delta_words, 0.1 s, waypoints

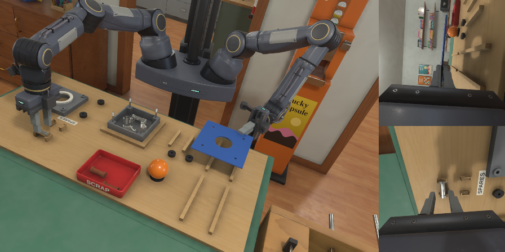R -334 572 674, -1 100 -2, 37 2 93, 29. L 274 537 734, -66 0 -75, 0 100 0, 4. Base. Camera 634, 11 59 80, 98 -18 0

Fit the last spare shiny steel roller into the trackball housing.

R left 1 down 2 away 1 tipaway 0 L right 1 tipaway 0 close 4 B500501500
